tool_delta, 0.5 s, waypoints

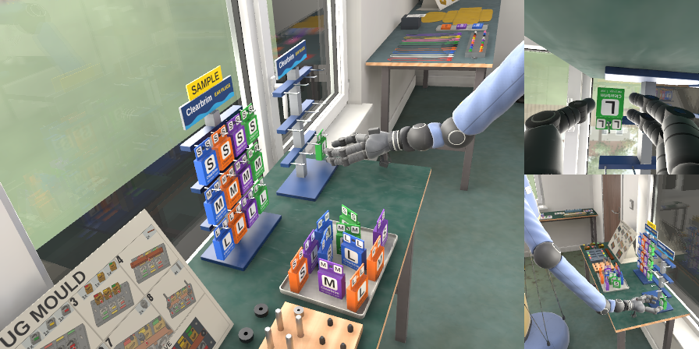R 152 628 1187, -89 23 39, -40 0 -92, 54, tips 0 -39 177, 15 38 178, -15 37 178. Base. Camera 692, -6 50 86, 99 13 0

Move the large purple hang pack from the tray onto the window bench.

R471603466472529470471t500513500i500488500m500488500 B500500501
